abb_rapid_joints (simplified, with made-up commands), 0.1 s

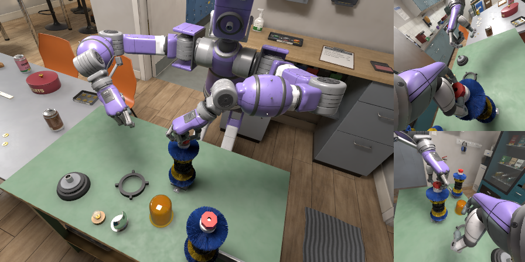R joints 123 64 -83 96 121 -68 -7, 500 -194 258, -28 28 -92, 71 71 0, 30, tips 16 16 107, 16 78 108, 6 44 75, -10 40 66. L joints 138 37 -99 107 97 -52 15, 500 5 245, 0 0 -100, -55 84 0, 20, tips 17 -22 107, 17 -70 108, 6 -44 63, -10 -42 56. Torso joints 398. Base. Camera 948 197 776, -68 -23 -70, -39 92 8
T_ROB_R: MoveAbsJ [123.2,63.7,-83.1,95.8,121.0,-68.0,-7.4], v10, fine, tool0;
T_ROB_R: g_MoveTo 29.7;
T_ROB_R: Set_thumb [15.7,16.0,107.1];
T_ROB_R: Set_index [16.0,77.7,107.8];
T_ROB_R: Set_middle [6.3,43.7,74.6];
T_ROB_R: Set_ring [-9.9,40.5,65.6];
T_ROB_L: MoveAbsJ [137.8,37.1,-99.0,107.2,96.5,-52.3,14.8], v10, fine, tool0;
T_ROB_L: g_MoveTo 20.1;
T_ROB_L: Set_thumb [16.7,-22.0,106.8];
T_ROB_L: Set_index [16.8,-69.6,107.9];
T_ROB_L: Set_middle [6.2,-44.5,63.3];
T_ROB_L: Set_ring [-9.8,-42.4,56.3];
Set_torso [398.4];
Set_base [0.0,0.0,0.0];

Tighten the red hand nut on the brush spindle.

T_ROB_R: MoveAbsJ [123.1,63.7,-83.1,95.7,121.0,-68.0,-7.6], v10, fine, tool0;
T_ROB_R: g_MoveTo 29.8;
T_ROB_R: Set_thumb [15.6,16.5,106.4];
T_ROB_R: Set_ring [-9.9,40.5,65.7];
T_ROB_L: MoveAbsJ [126.6,34.8,-86.0,96.3,110.2,-63.1,-21.4], v600, fine, tool0;
T_ROB_L: g_MoveTo 5.1;
T_ROB_L: Set_thumb [18.0,-34.2,103.3];
T_ROB_L: Set_index [18.8,-56.6,102.6];
T_ROB_L: Set_middle [6.2,-44.5,63.2];
T_ROB_L: Set_ring [-9.8,-42.4,56.2];
Set_base [0.0,0.1,0.0];
